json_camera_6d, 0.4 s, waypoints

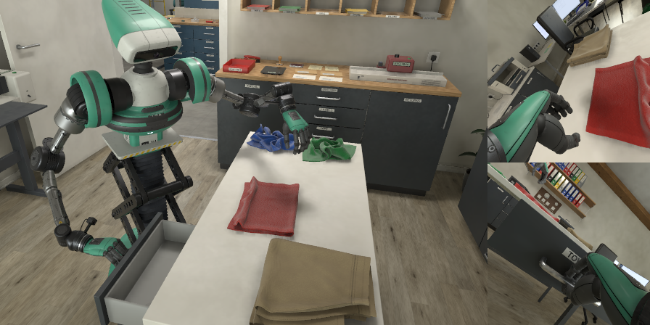R -385 331 1172, 60 76 22, 76 -47 -44, 0, tips 16 41 123, 22 52 125, 6 49 125, -13 54 121, -28 57 109. L 180 -53 1320, 1 90 43, -47 -38 80, 40, tips 15 -19 124, 21 -74 125, 4 -75 125, -12 -75 121, -27 -77 109. Base. Camera 1520, 2 -88 -47
{"right": {"position": [-0.385, 0.331, 1.172], "rotation": [0.234, -0.438, 0.868, 0.761, -0.473, -0.444], "gripper": 0.000, "thumb": [0.016, 0.041, 0.123], "index": [0.022, 0.052, 0.125], "middle": [0.006, 0.049, 0.125], "ring": [-0.013, 0.054, 0.121], "little": [-0.028, 0.057, 0.109]}, "left": {"position": [0.180, -0.053, 1.320], "rotation": [-0.884, 0.211, -0.417, -0.467, -0.377, 0.800], "gripper": 0.040, "thumb": [0.015, -0.019, 0.124], "index": [0.021, -0.074, 0.125], "middle": [0.004, -0.075, 0.125], "ring": [-0.012, -0.075, 0.121], "little": [-0.027, -0.077, 0.109]}, "base": [0.000, 0.000, 0.000]}

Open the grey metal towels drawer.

{"right": {"position": [-0.447, 0.320, 1.186], "rotation": [0.241, -0.442, 0.864, 0.758, -0.470, -0.452], "gripper": 0.000, "thumb": [0.021, 0.066, 0.111], "index": [0.020, 0.037, 0.118], "middle": [0.005, 0.041, 0.120], "ring": [-0.011, 0.047, 0.118], "little": [-0.026, 0.052, 0.107]}, "left": {"position": [0.179, -0.055, 1.321], "rotation": [-0.884, 0.211, -0.416, -0.467, -0.376, 0.801], "gripper": 0.039, "thumb": [0.015, -0.019, 0.124], "index": [0.022, -0.073, 0.125], "middle": [0.004, -0.075, 0.125], "ring": [-0.012, -0.075, 0.121], "little": [-0.027, -0.077, 0.109]}, "base": [0.000, 0.000, 0.000]}
